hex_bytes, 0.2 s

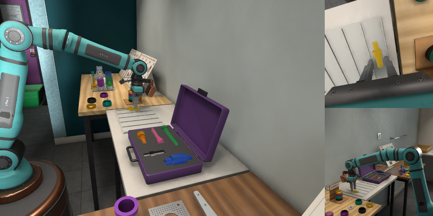R -147 411 1083, -9 100 -3, -34 0 94, 31. Camera 452, 1 37 93, 100 -4 0

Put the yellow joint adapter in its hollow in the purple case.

7FA7FB84E800800800B6F
